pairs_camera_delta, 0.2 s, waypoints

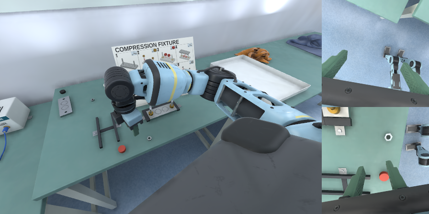R -110 82 471, 0 68 73, 64 56 -52, 43. L -430 287 143, 0 69 72, 83 -41 39, 110. Base. Head -34 46. Camera 476, 0 -69 -72

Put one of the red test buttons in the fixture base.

R: position x=-30 y=+34 z=-12 rotation rx=-0.5 ry=-2.0 rz=-2.2 | L: position x=+0 y=+0 z=+0 rotation rx=+0.0 ry=+0.0 rz=+0.0
